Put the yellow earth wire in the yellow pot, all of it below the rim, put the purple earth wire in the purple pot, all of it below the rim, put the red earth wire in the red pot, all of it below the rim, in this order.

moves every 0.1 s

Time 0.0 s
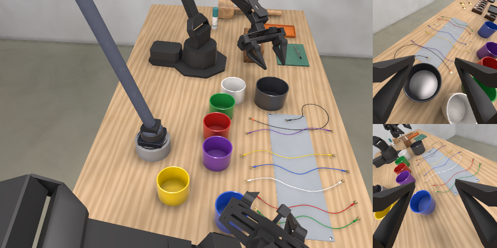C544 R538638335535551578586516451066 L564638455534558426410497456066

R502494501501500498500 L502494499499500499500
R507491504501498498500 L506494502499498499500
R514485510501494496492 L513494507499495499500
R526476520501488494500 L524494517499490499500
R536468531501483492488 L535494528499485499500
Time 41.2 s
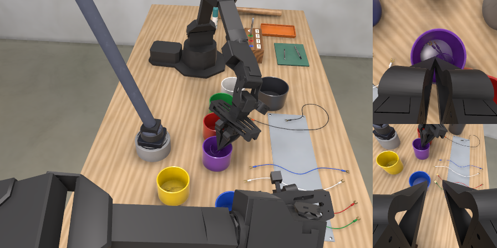C544 R536631336504573568596478518025 L520665394474594479441501580000

L485513487498500500510
L491505489497499500509
hold
hold
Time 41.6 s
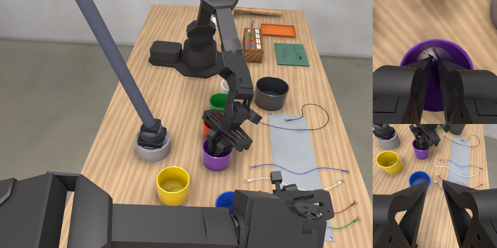C544 R536631336504573568596478518025 L516670392474594479441501581008

hold
hold
L499493495498500500500
hold
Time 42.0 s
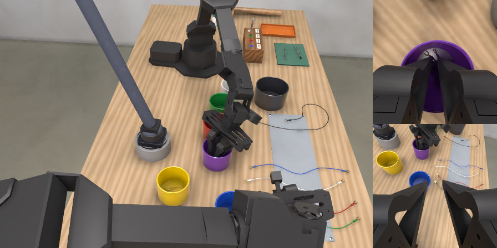C544 R536631336504573568596478518025 L516670391474594479441502580008

hold
hold
L499492495
hold
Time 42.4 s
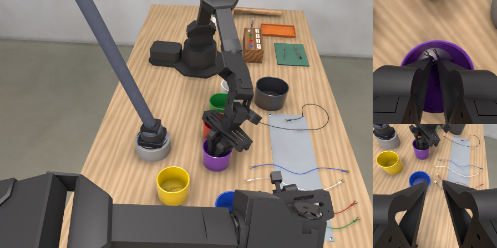C544 R536631336504573568596478518025 L516670391474594479441502580008

hold
L499484495
L499473495498500500505
L499456494497500500500
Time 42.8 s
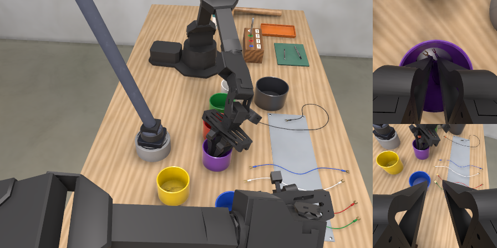C544 R536631336504573568596478518025 L516670392474594480441500580009

L499440493495500502509
L501433494490499506500
L503437495486499511504
L507447497483499514500
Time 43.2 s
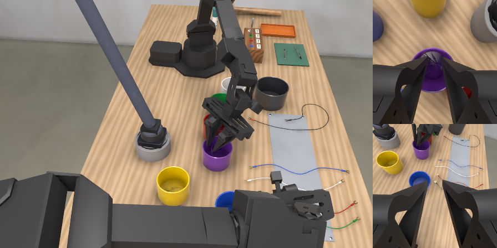C544 R536631336504573568596478518025 L515658391468592477441500581022

L509456500483498516503
L507461501483498517500
L505463501484498516500
L504466500485498514500
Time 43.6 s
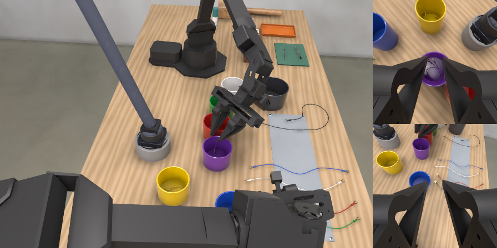C544 R536631336504573568596478518025 L517650392453581465441501580025

L504470500488498510500
L503475500491499506500
hold
hold
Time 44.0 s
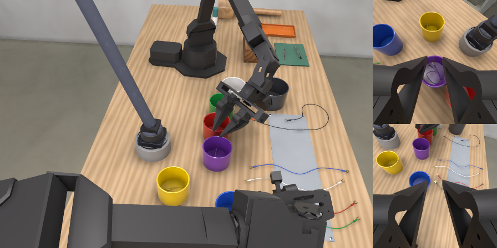C544 R536631336504573568596478518025 L518646392447574458439501579025

hold
hold
hold
hold
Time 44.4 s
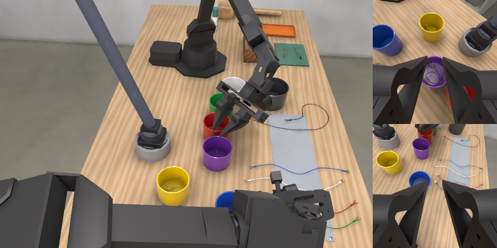C544 R536631336504573568596478518025 L518646392446573458439501580025

hold
hold
hold
hold
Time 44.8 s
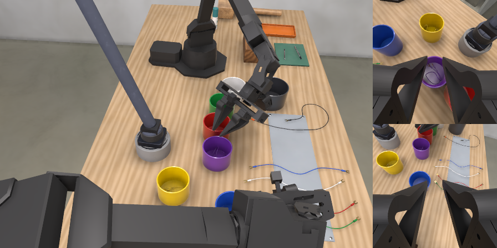C544 R536631336504573568596478518025 L518646392446573458439501580025

hold
hold
hold
hold
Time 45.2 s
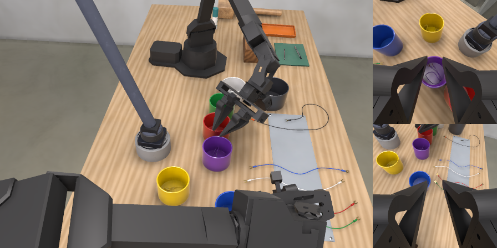C544 R536631336504573568596478518025 L518646393446573458439501580025

R506494495501503498500
R511494487501506498500
R519494473501511498500
R525495462501516498500
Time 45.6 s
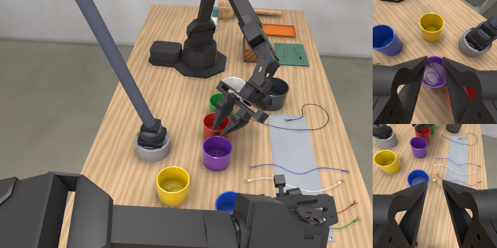C544 R537631334506573568596478515025 L518646393446573458439501580025

R526495455501518498500
R523494455501518498500
R518494461501516499500
R513494471501512499500
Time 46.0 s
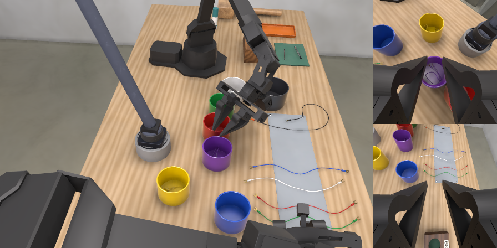C544 R545631319519573565597478496025 L518646393446573458439501580025

R508494482
R504494491500504498500
hold
R502494499
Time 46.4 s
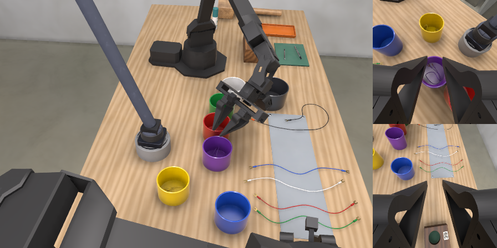C544 R547631314523573564597478490025 L518646393446573458439501580025

hold
L502483495495499500500
L503481488492497500500
L507477475488493500500
L511474460484489500500
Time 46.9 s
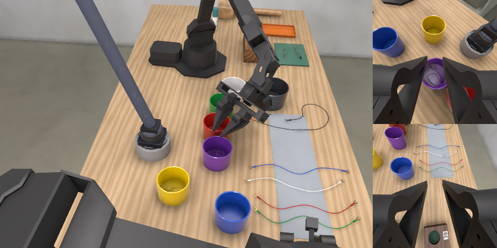C544 R547631314523573564597478490025 L518646391446572456438502579025

L516469446480484501500
L522468434477480501500
L528463427474475502500
L536459423472470502500
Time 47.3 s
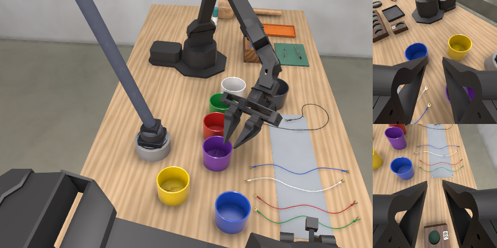C544 R547631314523573564597478490025 L523640376455561435425514565025

L546457424472465503500
L557458429474460505500
L565462439477456506500
L572469451480453508500
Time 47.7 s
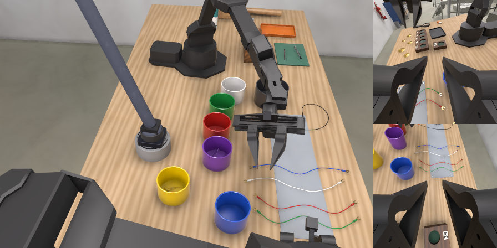C544 R547631314523573564597478490025 L541630351489537408405524520025

L574479465484452509500
L572492480489451512500
L566507494495452514500
L556519506499454516500
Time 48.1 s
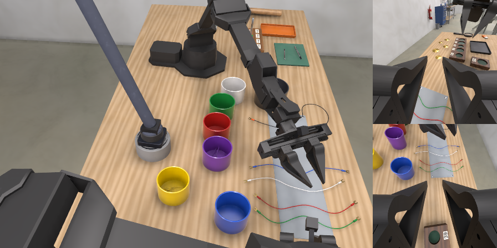C544 R547631314523573564597478490025 L562630342530527409405514473025

L543529515504457518500
L530537522507461519500
L516540525510466520500
L504540525511471519500
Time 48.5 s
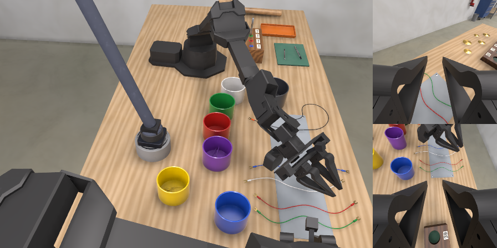C544 R547631314523573564597478490025 L577643348562542434427502432025

L496536524511476518500
L490530521510481516500
L487522517508486513500
L488513512506490510500
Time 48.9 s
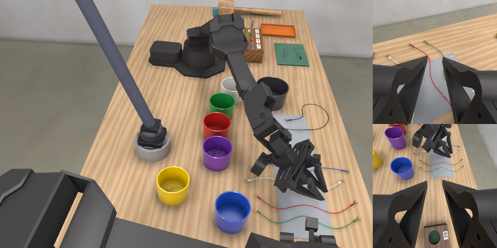C544 R547631314523573564597478490025 L576661358566565462449501414025

L491503506503494506500
L494495501501497503500
hold
L498487496
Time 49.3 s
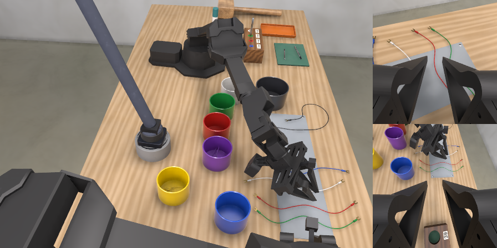C544 R547631314523573564597478490025 L574665360564570469454503411025

hold
L498486495497501499497
L500488495499501501500
L501491496501500503500
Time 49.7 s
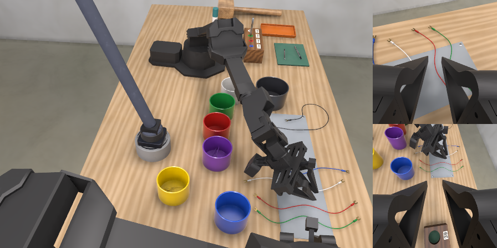C544 R547631314523573564597478490025 L574665360564571470455503411022

L502498496502500503500
L504503497
L505502497
L505496497498500500500
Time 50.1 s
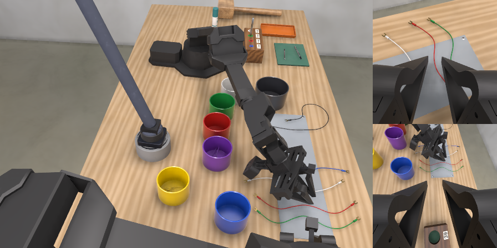C544 R547631314523573564597478490025 L574670360561574473454506411022

L505490496
hold
hold
L505491495496500499500
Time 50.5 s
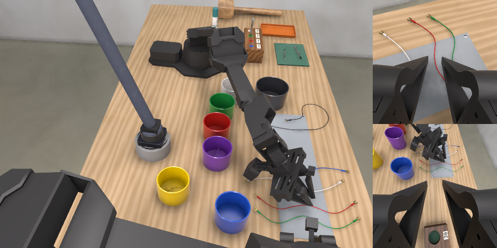C544 R547631314523573564597478490025 L574671360561575473454505411022

L506497494495500500500
L506503494
L506506497496499500484
L506504499
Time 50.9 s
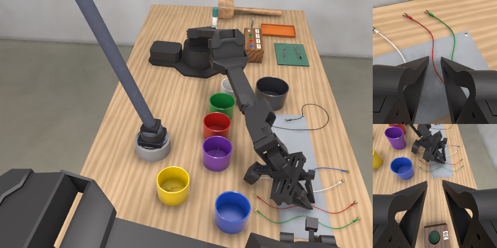C544 R547631314523573564597478490025 L574674359560574471454503411015

hold
hold
hold
L503497500498500500497
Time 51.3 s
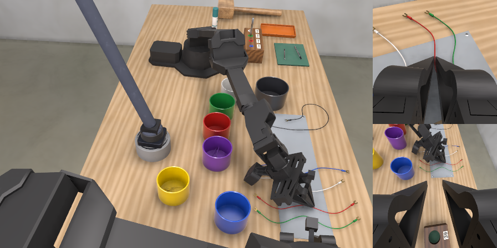C544 R547631314523573564597478490025 L575674359561574471454503411000

hold
L503497500498499501506
hold
L504497501499499501497
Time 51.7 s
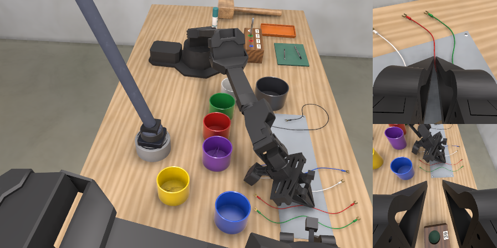C544 R547631314523573564597478490025 L574674359561573470453503412002

L504497501499499501504
L503497500
hold
hold
L504497501499499500495
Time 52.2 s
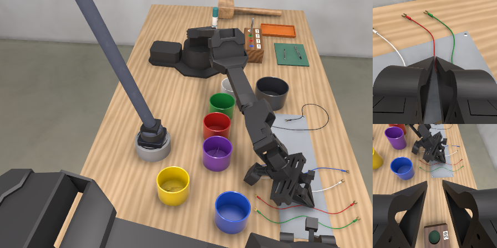C544 R547631314523573564597478490025 L574674359561574470453502412002

hold
L504492500
L503483500
L502467501
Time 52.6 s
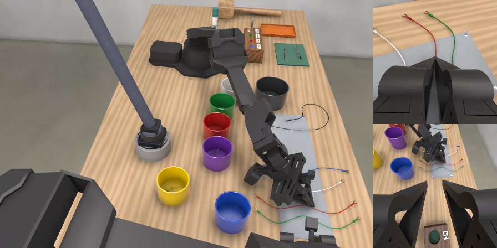C544 R547631314523573564597478490025 L574674359561574470454502411000

L502445502498499499500
L500422502496499496500
L499403500493499493500
L496392501491500491500
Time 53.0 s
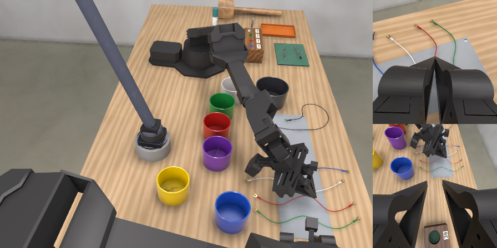C544 R547631314523573564597478490025 L575665362562574474455506411000

L490391504490501489500
L487393508490501489500
L486398512491501489500
L486408514492501490500
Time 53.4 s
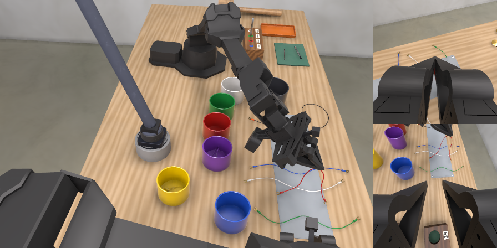C544 R547631314523573564597478490025 L573643363568567470455505411000

L488421514493500491500
L490437512493500493500
L493454508
L496465505
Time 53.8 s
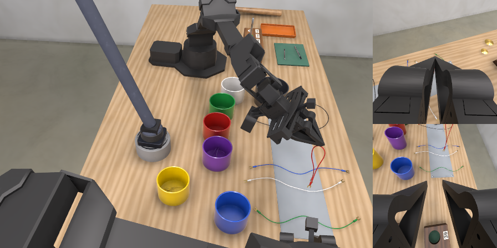C544 R547631314523573564597478490025 L569626367573560468455506411000

hold
hold
hold
hold
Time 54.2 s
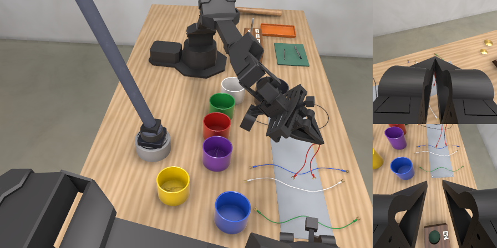C544 R547631314523573564597478490025 L569625367573560468455507411000

hold
hold
hold
hold
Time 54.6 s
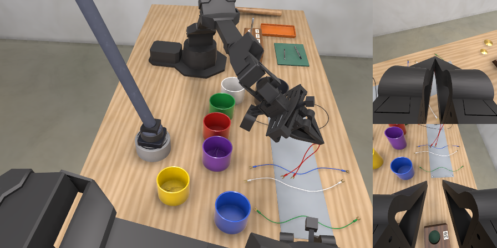C544 R547631314523573564597478490025 L569625367573560468455507411000

hold
hold
hold
hold
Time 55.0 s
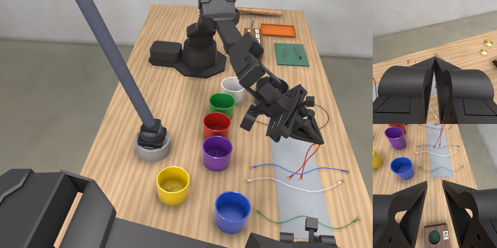C544 R547631314523573564597478490025 L569625367573560468455507411000

hold
hold
hold
hold
